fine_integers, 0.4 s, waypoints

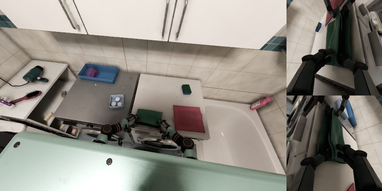R 372 -63 887, 59 69 -43, 58 0 81, 6, tips 0 -11 144, 12 11 146, -12 12 146. L 380 94 888, 60 -68 -42, -58 -1 -81, 6, tips 0 11 144, 12 -10 146, -12 -13 146. Base. Head 9 57. Camera 120 11 1640, 53 8 -84, 15 -99 0
37175,-6346,88722,14002,21240,15992,600,0,-1130,14440,1151,1125,14588,-1151,1236,14570,37988,9359,88813,-14086,21066,-15994,551,0,1102,14406,1151,-1019,14558,-1151,-1300,14567,0,0,0,1493,10005

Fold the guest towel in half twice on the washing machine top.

37388,-6365,89246,13989,21238,15997,2722,0,-2273,14526,1151,2136,14624,-1151,2143,14647,38159,9437,89214,-14082,21066,-15998,2938,0,2480,14523,1152,-2134,14645,-1151,-2170,14681,7,6,0,1472,10000
